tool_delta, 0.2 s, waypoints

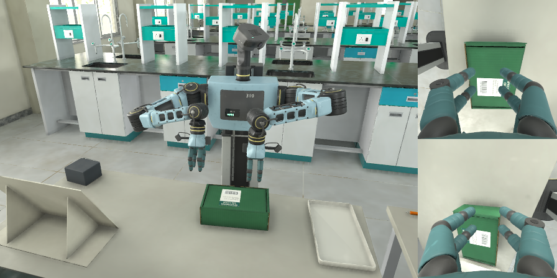R -54 601 1108, -4 97 -24, 14 24 96, 39, tips 18 -28 131, 19 28 131, -19 28 131, -19 -28 131. L 168 593 1027, -1 100 0, -15 0 -99, 40, tips 19 28 131, 19 -28 131, -19 -29 131, -19 28 131. Base. Camera 771, 0 40 92, 100 1 0

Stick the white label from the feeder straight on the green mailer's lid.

R501499500500500500501t500500500i500501500m500500500r500500500 L503499499500501500501t500501500i500500500m500500500r500500500
